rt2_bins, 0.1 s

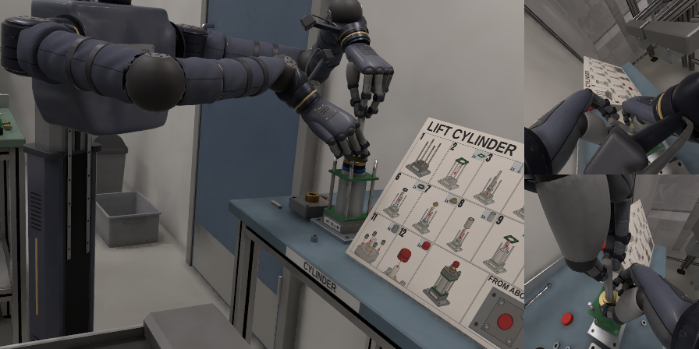R 591 148 168, 22 56 -80, 93 -37 0, 18, tips 15 24 124, 15 70 125, 6 43 74, -10 40 66, -21 39 59. L 592 150 257, 8 -5 -100, -86 50 -9, 7, tips 14 -35 124, 24 -56 125, 6 -58 125, -10 -43 56, -22 -42 51. Base. Camera 1055 -956 427, -51 82 -26, 84 54 9

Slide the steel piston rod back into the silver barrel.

0 129 128 127 128 128 128 207 128 128 128 128 128 128 128 128 128 128 128 128 128 128 128 128 128 128 128 128 128 255 128 128 128 128 128 128 128 128 128 128 128 128 128 128 128 128 128 128
